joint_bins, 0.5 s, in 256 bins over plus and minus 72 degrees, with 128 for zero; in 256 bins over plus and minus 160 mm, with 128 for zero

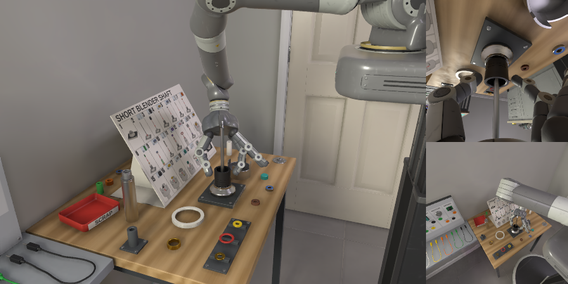R joints -31 81 -50 109 60 94 55, 455 24 868, -21 46 -86, -92 -40 2, 58, tips 0 -42 176, 30 125 157, 0 40 178, -30 122 159. Torso joints 944. Base. Camera 155 885 1326, 33 -87 -38, -94 -35 -1

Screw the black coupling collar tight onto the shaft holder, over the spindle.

121 130 129 108 97 119 102 99 128 128 128 128 128 128 128 128 128 128 128 128 133 128 128 128
